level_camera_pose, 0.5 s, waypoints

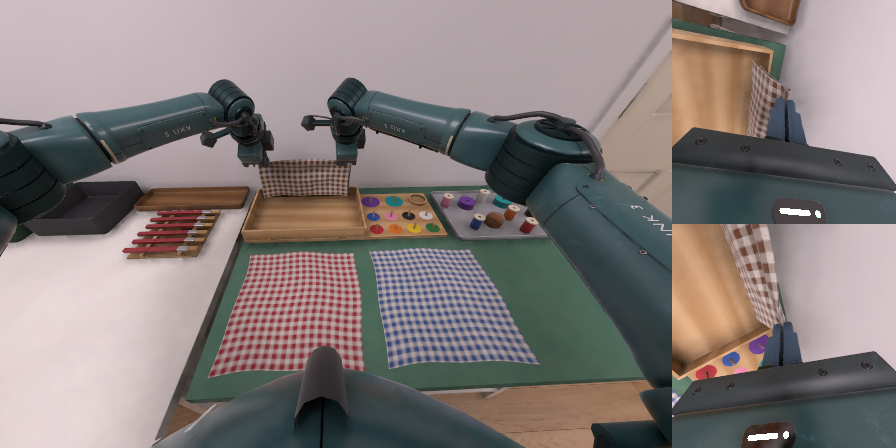R 21 277 576, -1 82 57, -4 -57 82, 2. L -195 278 570, -2 82 58, -3 -58 82, 2. Base. Camera 434, 0 66 75, 100 0 0
R505569394499582557496443582002 L451569393498582558497442582002 B500500500

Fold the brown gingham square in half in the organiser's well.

R506574392499582557496443582002 L453574390498582557497443582000
